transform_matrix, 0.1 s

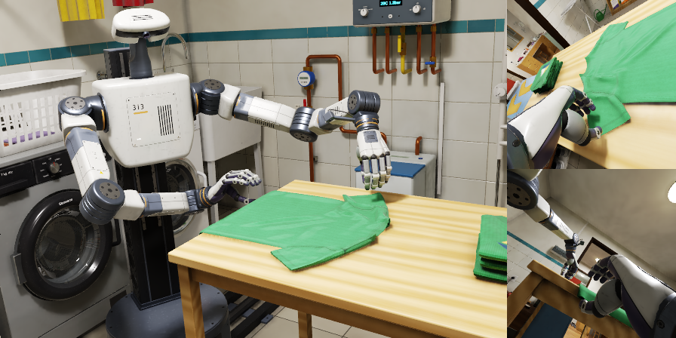R 414 192 801, 78 58 -25, 20 15 97, 50, tips 15 14 124, 21 79 125, 4 79 126, -13 80 122, -28 81 109. L 675 403 851, 0 1 -100, -89 46 0, 34, tips 15 -23 124, 21 -71 125, 4 -71 125, -13 -71 121, -28 -74 109. Base. Camera 1757 -486 1314, -86 43 -28, 47 88 -7
right matrix: -0.596 0.200 0.778 0.414 0.803 0.154 0.576 0.192 -0.004 0.968 -0.252 0.801; gripper: 0.050; thumb: 0.015 0.014 0.124; index: 0.021 0.079 0.125; middle: 0.004 0.079 0.126; ring: -0.013 0.080 0.122; little: -0.028 0.081 0.109
left matrix: -0.458 -0.889 0.003 0.675 -0.889 0.458 0.006 0.403 -0.006 0.000 -1.000 0.851; gripper: 0.034; thumb: 0.015 -0.023 0.124; index: 0.021 -0.071 0.125; middle: 0.004 -0.071 0.125; ring: -0.013 -0.071 0.121; little: -0.028 -0.074 0.109
base: 0.000 0.000 0.000

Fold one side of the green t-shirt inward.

right matrix: -0.594 0.199 0.779 0.419 0.804 0.144 0.577 0.196 0.003 0.970 -0.245 0.799; little: -0.028 0.082 0.109
left matrix: -0.458 -0.889 0.003 0.676 -0.889 0.458 0.006 0.403 -0.007 0.000 -1.000 0.847; thumb: 0.015 -0.022 0.124; index: 0.021 -0.072 0.125
